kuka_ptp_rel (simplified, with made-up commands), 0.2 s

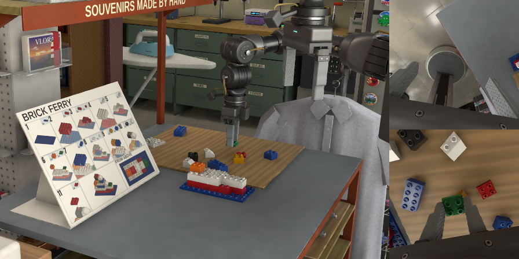R joints 106 87 -113 104 -83 -1 -33, 348 -602 78, 0 -1 -100, -65 -76 0, 31. L joints 155 -7 -136 95 -25 60 -159, 457 5 397, 0 0 -100, 0 -100 0, 110. Torso joints 727. Base. Camera 992 965 639, -30 -91 -30, -95 30 3

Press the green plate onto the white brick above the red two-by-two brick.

R: PTP_REL {A1 -1.54, A2 -4.14, A3 1.41, A4 6.83, A5 0.47, A6 -0.14, A7 11.58}
R: GRIP(18.3)
L: PTP_REL {A1 0.04, A2 0.04, A3 0.02, A4 0.06, A5 0.00, A6 -0.02, A7 0.02}
